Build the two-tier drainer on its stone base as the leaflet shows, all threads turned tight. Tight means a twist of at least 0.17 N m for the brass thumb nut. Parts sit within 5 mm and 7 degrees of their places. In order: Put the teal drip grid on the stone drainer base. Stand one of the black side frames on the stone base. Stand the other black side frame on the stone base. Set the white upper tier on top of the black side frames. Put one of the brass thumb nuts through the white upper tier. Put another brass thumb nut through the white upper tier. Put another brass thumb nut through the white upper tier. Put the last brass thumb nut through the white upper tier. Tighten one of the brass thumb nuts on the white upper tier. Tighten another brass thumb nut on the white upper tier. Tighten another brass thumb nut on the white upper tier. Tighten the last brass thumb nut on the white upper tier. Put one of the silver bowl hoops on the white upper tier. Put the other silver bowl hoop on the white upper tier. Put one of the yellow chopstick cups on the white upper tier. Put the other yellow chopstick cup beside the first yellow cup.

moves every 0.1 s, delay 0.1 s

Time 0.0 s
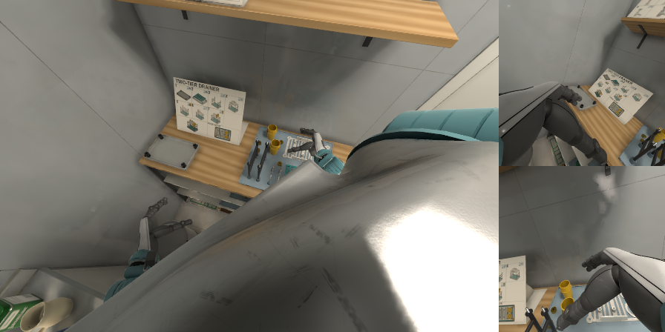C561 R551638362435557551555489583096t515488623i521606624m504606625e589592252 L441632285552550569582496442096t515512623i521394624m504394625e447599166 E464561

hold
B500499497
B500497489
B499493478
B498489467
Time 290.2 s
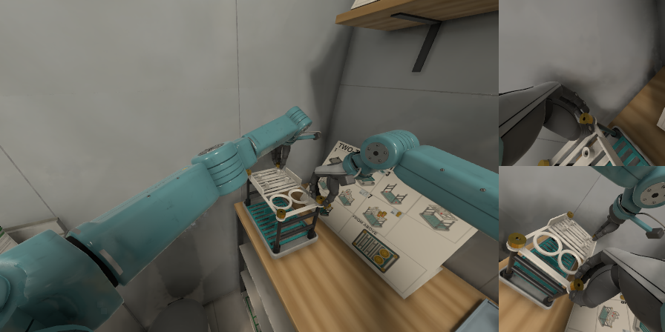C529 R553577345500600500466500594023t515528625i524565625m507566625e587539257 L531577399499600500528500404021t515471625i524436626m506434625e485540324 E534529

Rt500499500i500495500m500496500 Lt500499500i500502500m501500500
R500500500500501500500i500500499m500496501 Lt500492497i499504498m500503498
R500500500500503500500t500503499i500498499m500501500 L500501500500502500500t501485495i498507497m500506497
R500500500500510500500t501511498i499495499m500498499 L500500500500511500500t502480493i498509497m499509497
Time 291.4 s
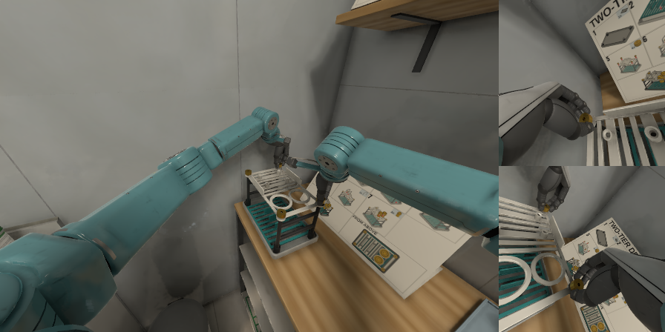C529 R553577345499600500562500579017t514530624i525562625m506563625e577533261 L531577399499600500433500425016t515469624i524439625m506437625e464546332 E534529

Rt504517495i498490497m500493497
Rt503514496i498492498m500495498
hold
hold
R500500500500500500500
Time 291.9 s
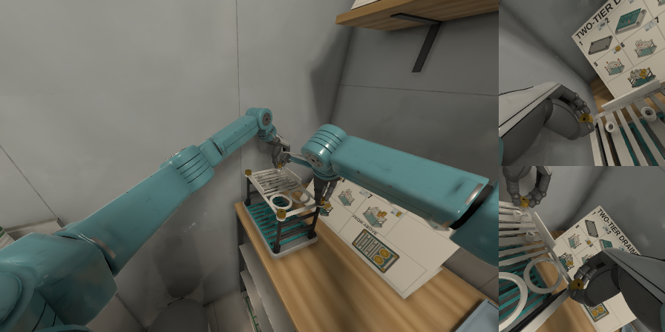C529 R553577345500600500574500568017t514530624i524563626m507563625e570532263 L530577399500600500422500437016t516469625i524439625m506437625e465545332 E534529

Rt501507498i499496498m500498499 Lt500490497i499504499m500503499
Rt500499500i501500500m500499500 Lt500499500i500500501m500501500
R500499500500499500500i500501500m500501500 L501499500500498500500t500501500i500499500m500499500
R500498500500497500500t500499500i500502500m500502500 L501498500500497501500t500501500i500498500m500498500
R500498500500492500500t500498500i499502500m500503500 L501498500500492501500t500501499i500497499m500497499
R500499500500484500500t500498500i500503500m500503500e516496494 L501498500500484500500t500501500i500497500m500497500
R500500500500474500500t501494500i500506500m500505500 L500500500500473500500t500506499i500493500m500494500
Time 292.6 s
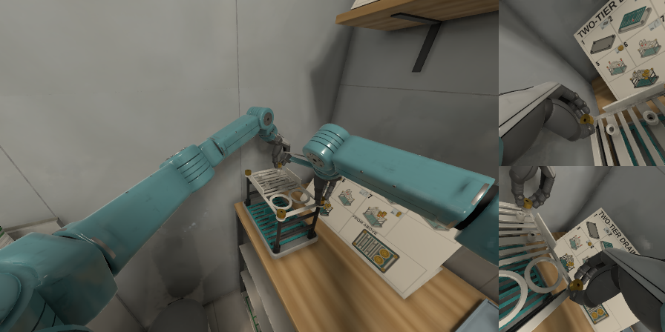C529 R553577345500600500571500570021t514528625i524565626m507564625e572532263 L531577399500600500424500435021t516472625i524437626m506435625e465545332 E534529

R500500500500464500500t501496500 L500501500500464500500m500496501
R501501500500458500500m500503500 L500501500500458500500t500504500
R501500500500456500500 L500500500500456500500t500501500
R500500500500458501500 L500499500500458500500t500499500i499499500
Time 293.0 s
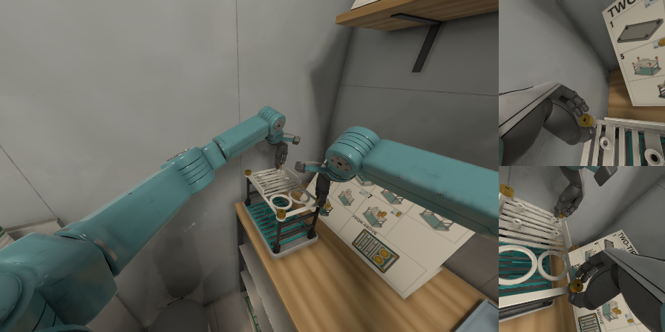C529 R553577345500600500536500593031t515523625i524570626m507569625e583534258 L531577399500600500458500409032t515477624i524431626m506430625e467546331 E534529

R500500500500461501500 L500500500500461500500
R500500500500466500500e502508499 L500500500500466500500
R501500500501479500500 L500500499500479501500
hold
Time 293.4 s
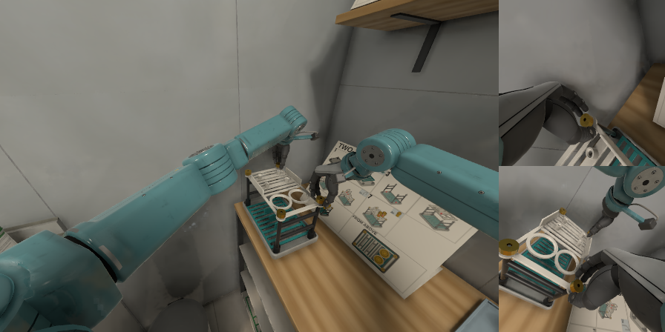C529 R553577345499600500477500597032t515523625i524571626m507570625e587538256 L531577399500600500516500401032t515477624i524430626m506430625e482541326 E534529

Ri500499500 L500500500501499500500
hold
hold
R500501500t500505500i500496500m500497500 L500501500t500497500i500504500m500504500
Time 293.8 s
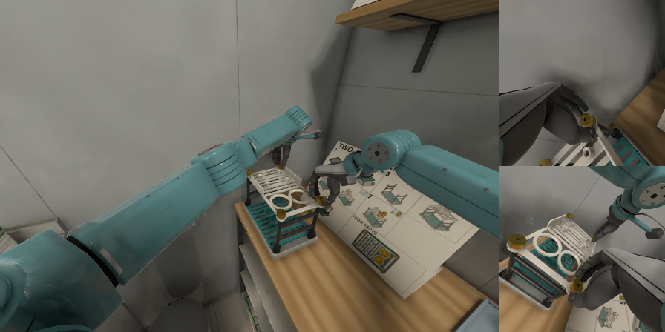C529 R553577345499600500466499594032t515523625i524570626m507570625e588539256 L531577399500600501529501404032t515477624i523430626m506430625e485540324 E534529

R500502500t500506500i500494500m500495500 L499502500t500495500i500505500m500505500
R500502500499501499500i500494500 L499502500500501500500i500505500m500505500
Rt500505500i500493500m500495500 L500501500t500496500i500506500m500505500
Rt500502500i500493500m500495500 Lt500496500i500506500m500505500
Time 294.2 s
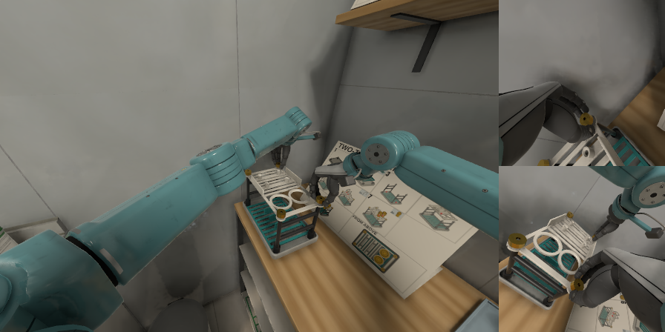C529 R553577345500600500466500594022t515528625i524565626m507566625e587539256 L530577399500600501528501404024t516473624i523434626m506434625e484541325 E534529

Rt500500499i500498499m500495500 L501501500499501500500i500506500m500500499
R500501500500501500500t501505498i499496498m500499499 Lt499499500i500501499m500499499
R500501500500503500500t501513497i498494498m499497498 L501500499500502500500t500495498i500504498m500504498
R500500499500510500500t502520494i498491497m499494496 L500500500500510500500t501488496i499507497m500509497
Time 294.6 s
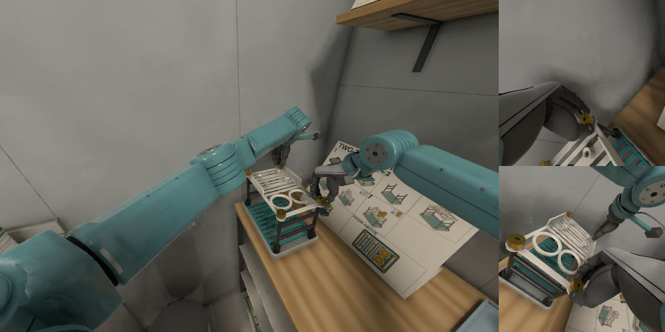C529 R553577345500600500467500594020t515528624i524562626m507563626e587539257 L531577399500600500527500404019t515471624i524437626m506435625e485540325 E534529

R500500500500520500500t502520494i498490497m499492497 L500500500500520500500t501489497m500509498e470508514
R500500500500531500500 L500500500500532500500
R501500500500540500500 L500500499500540500500
R501500500500544500500e481486509 L500500499499544499500
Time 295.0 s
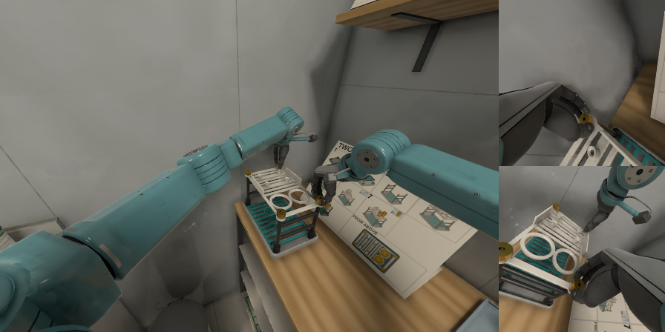C529 R553577345500600499494501600016t514531624i524562625m506563625e587536256 L530577399499600500500500400017t516470624i524438625m506437625e474543329 E534529

R500500500500545500500 L500500500499545500500t501488496
R501500500500545500500 L501500500500545500500t501487496i498508498m500508497
R501500500500542500500 L501500500500541499500t501485495m500509496
R500499500500527500500 L500499500500526499500t501483495i499508498
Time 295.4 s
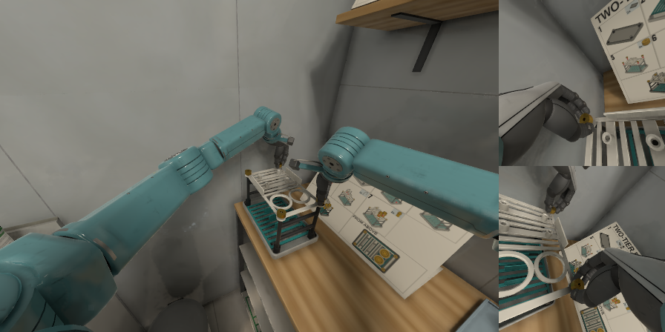C529 R553577345499600500555501583016t514531624i524562625m506562625e577532261 L531577399499600500439500421017t516470624i524439625m506437625e465546332 E534529

hold
Lt500486496i499507498m499507498
Lt500488497i499505498m499505498
Rt503513496i499492498m500495498 Lt500490498i499504499
